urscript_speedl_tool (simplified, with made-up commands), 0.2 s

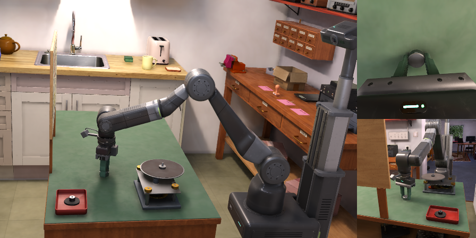R -211 784 1604, 0 100 0, 12 0 99, 36. Base. Camera 798, 3 32 95, 99 -10 0

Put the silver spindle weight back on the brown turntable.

speedl(in_tool([0.001, 0.002, -0.015, 0.00, 0.00, 0.00]), a=5)
rq_move(204)
set_base([0.000, 0.000, 0.00])
